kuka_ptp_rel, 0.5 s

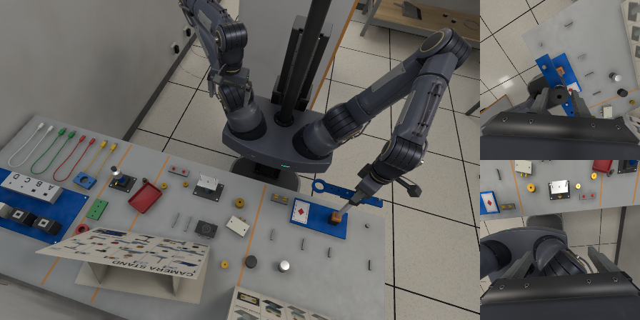R joints -40 -31 4 125 -13 100 42, 155 -201 353, 0 0 -100, 0 -100 0, 110. L joints -40 -7 -39 118 -27 71 70, 317 290 270, 0 2 -100, 85 -52 -1, 44. Torso joints 520. Base. Camera 778 -17 1002, -52 -10 -85, -29 95 7

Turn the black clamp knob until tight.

L: PTP_REL {A1 7.17, A2 0.54, A3 6.48, A4 0.07, A5 0.93, A6 -0.55, A7 56.49}
